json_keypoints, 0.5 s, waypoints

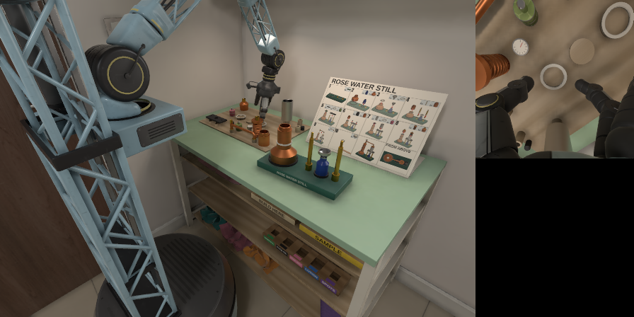R 734 40 820, -12 14 -98, 77 64 0, 71, tips 0 -48 176, 30 125 157, 0 46 179, -30 124 158. Base. Camera -205 -707 1285, 60 61 -52, 68 -73 -5
{"arm": {"points": [748.2, 23.0, 937.9, 699.5, 11.0, 819.8, 769.0, 69.4, 820.1], "thumb": [0.0, -48.0, 176.0], "index": [30.3, 124.8, 157.0], "middle": [0.0, 46.1, 178.5], "ring": [-30.3, 123.9, 157.8]}, "base": [0.0, 0.0, 0.000]}

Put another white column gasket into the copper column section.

{"arm": {"points": [745.5, 23.6, 898.2, 698.6, 11.0, 779.4, 768.6, 69.9, 780.7], "index": [30.3, 124.0, 156.9], "middle": [0.0, 45.8, 178.6], "ring": [-30.3, 124.7, 157.3]}}
